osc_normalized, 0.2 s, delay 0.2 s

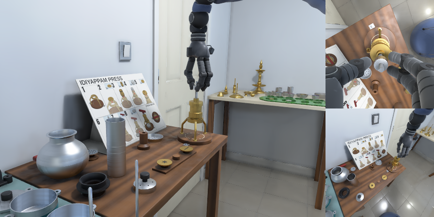R 657 -342 234, 0 0 -100, -90 43 0, 31, tips 0 -28 176, 15 26 178, -15 26 178. Base. Camera 183 575 355, 56 -80 -21, -82 -58 1

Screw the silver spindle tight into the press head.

[-0.001, 0.008, -0.001, 0.003, 0.003, 0.576, 0.59, 0.000, 0.000, 0.000, 0.000, 0.000, 0.000, 0.000, 0.000, 0.000, 0.000, 0.000, 0.000]
